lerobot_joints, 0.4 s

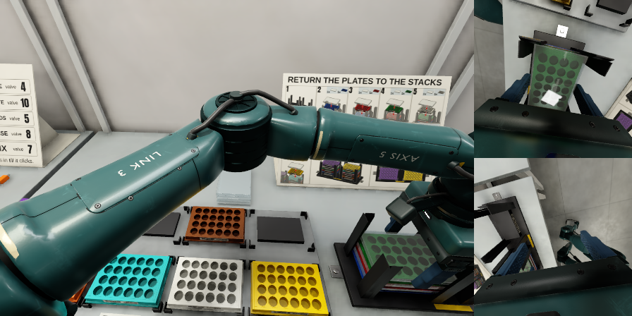R joints 103 92 -81 131 -75 106 -66, 286 -363 166, 0 1 -100, -95 -30 0, 104. L joints 93 -17 -92 66 -87 90 10, 396 -174 78, 1 2 -100, 96 29 1, 85. Torso joints 362. Base. Head 21 39. Camera 110 30 443, 73 27 -62, 35 -94 0
{"right_j1.pos": 103.0, "right_j2.pos": 91.7, "right_j3.pos": -81.1, "right_j4.pos": 131.1, "right_j5.pos": -75.2, "right_j6.pos": 106.4, "right_j7.pos": -66.0, "right_grip.pos": 94, "left_j1.pos": 92.6, "left_j2.pos": -17.3, "left_j3.pos": -91.6, "left_j4.pos": 66.0, "left_j5.pos": -87.4, "left_j6.pos": 89.9, "left_j7.pos": 10.3, "left_grip.pos": 77, "t1.pos": 361.5, "forward.pos": 0.0, "left.pos": 0.0, "turn_left.pos": 0.0, "pan.pos": 20.6, "tilt.pos": 38.6}

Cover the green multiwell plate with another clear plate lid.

{"right_j1.pos": 103.0, "right_j2.pos": 91.7, "right_j3.pos": -81.1, "right_j4.pos": 131.0, "right_j5.pos": -75.2, "right_j6.pos": 106.4, "right_j7.pos": -66.1, "right_grip.pos": 94, "left_j1.pos": 92.4, "left_j2.pos": -17.5, "left_j3.pos": -91.7, "left_j4.pos": 65.4, "left_j5.pos": -87.3, "left_j6.pos": 90.0, "left_j7.pos": 9.9, "left_grip.pos": 94, "t1.pos": 361.3, "forward.pos": -0.1, "left.pos": 0.0, "turn_left.pos": 0.0, "pan.pos": 20.6, "tilt.pos": 38.6}
